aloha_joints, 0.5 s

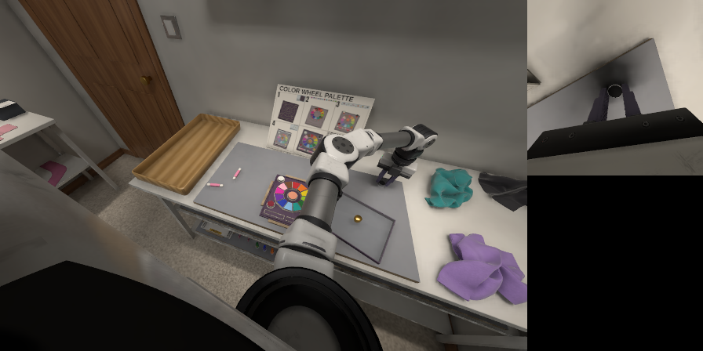R joints -10 93 102 56 81 82 -36, 880 -192 795, 0 1 -100, -15 -99 -1, 25. Torso joints 571. Base. Camera 239 36 1360, 59 30 -75, 46 -89 0
[-0.181, 1.629, 1.788, 0.974, 1.407, 1.428, -0.624, 0.22, 0.571, 0.000, 0.000, 0.000]

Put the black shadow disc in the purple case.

[-0.255, 1.682, 1.766, 1.083, 1.387, 1.456, -0.655, 0.18, 0.571, 0.000, 0.000, 0.000]
